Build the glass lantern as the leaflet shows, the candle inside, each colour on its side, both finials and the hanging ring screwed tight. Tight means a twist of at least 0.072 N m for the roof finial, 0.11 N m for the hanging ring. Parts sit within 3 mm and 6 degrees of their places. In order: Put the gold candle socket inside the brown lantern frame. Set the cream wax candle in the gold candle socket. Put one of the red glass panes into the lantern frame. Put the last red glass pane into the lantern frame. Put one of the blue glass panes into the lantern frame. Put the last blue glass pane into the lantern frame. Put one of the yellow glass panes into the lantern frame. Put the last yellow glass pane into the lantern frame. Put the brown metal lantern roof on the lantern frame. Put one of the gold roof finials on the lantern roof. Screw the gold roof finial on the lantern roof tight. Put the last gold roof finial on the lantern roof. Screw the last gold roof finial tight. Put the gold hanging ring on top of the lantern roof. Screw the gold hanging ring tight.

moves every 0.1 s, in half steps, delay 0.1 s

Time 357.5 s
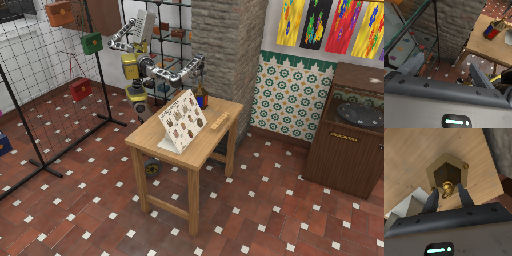C536 R517753743500600500572500570046e473719689 L407706883576563485474509404110e313719879

R500500500500392500500
R500500500500392500500
R500500500500392500500e501496498
R500500500500390500500
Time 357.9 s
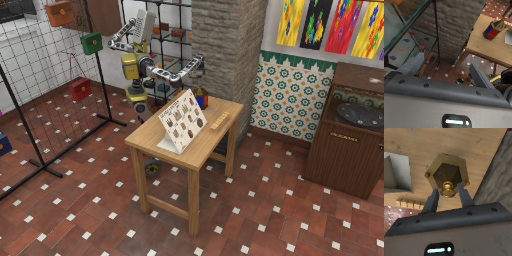C536 R517753743500600500496500600046e473720689 L407706883576563485474509404110e313719879

R500500500500390500500
R500500500500416500500
R500500500500460500500
hold
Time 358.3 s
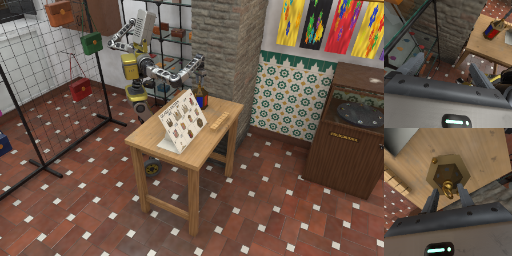C536 R517753743500600500433500574046e473719689 L407706883576563485474509404110e313719879

hold
R500500500500502500460
R500500500500502500460
R500500500500500500469
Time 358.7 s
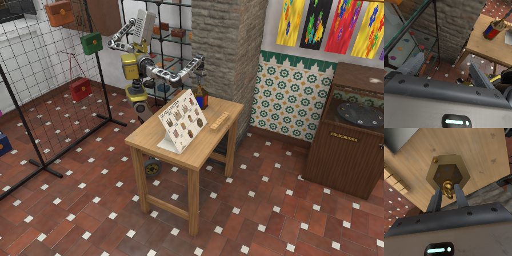C536 R517753743500600500433500574005e473719689 L407706883576563485474509404110e313719879

hold
R500500500500508500500
R500500500500546500500
R500500500500588500500
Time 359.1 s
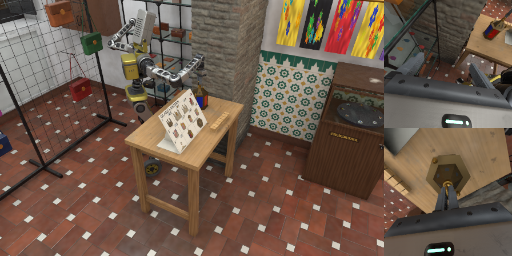C536 R517753743500600500439500579005e473719689 L407706883576563485474509404110e313719879

R500500500500606500500
R500500500500608500500e501494498
R500500500500608500500
R500500500500610500500
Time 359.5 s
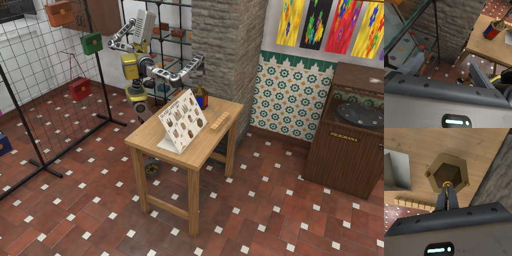C536 R517753743500600500523500597005e473719689 L407706883576563485474509404110e313719879

R500500500500610500500
R500500500500608500500
R500500500500608500500
R500500500500610500500e498494499 Le499500502
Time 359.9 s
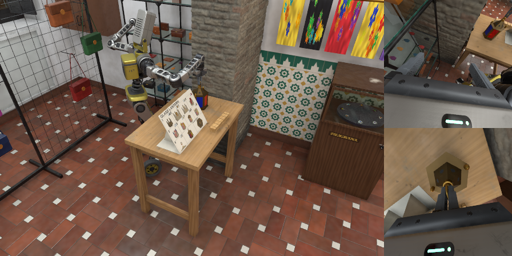C536 R517753743500600500588500548005e473719689 L407706883576563485474509404110e313719879

R500500500500610500500
R500500500500610500500
R502500501500610500500
R502500501500608500500
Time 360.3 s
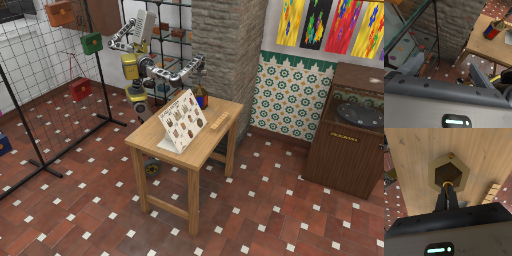C536 R517753743500600500594500467005e473719689 L407706883576563485474509404110e313719879

R502500501500608500500
R502500501500610500500
R502498501500610500500
R502498501500610500500e498492499 Le499500502
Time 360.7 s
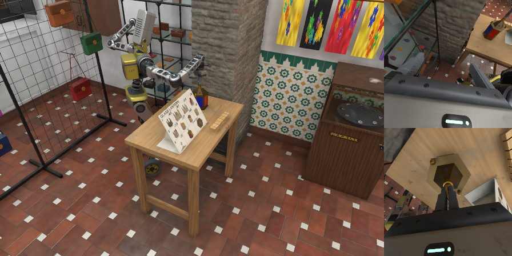C536 R517753743500600500539500408005e473719689 L407706883576563485474509404110e313719879

R502498501500610500500
R502498501500608500500
R502498501500608500500
R502498501500610500500
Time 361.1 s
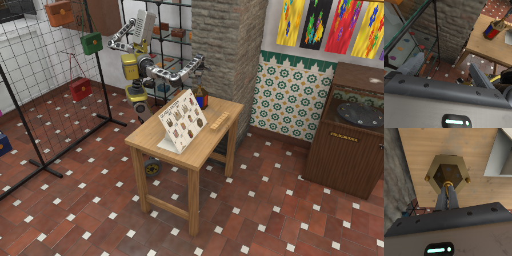C536 R517753743500600500459500409005e473718689 L407705883576563485474509404110e313719879

R502498501500610500500
R500498500500610500500
R500498500500608500500
R500498500500608500500e500494500
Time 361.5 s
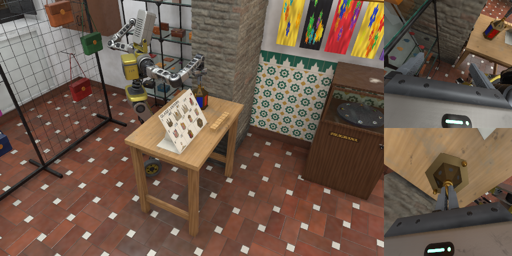C536 R517753743500600500405500470005e473719689 L407706883576563485474509404110e313719879

R500498500500610500500
R500498500500602500500
R500498500500564500500
hold
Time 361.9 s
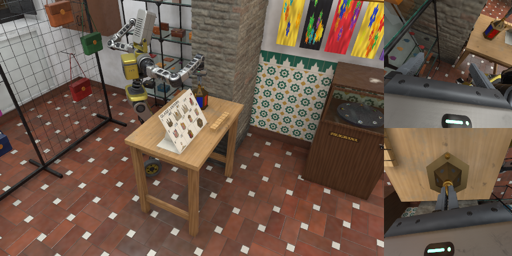C536 R517753743500600500407500537005e473718689 L407706883576563485474509404110e313719879

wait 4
R500496500
hold
hold
R500496500500500500540
R500496500500500500540
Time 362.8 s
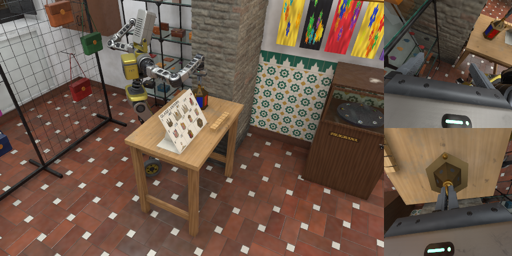C536 R517753743500600500407500538005e473718689 L407706883576563485474509404110e313719879

R500498500500500500527
hold
R500502500500476500500
R500502500500432500500
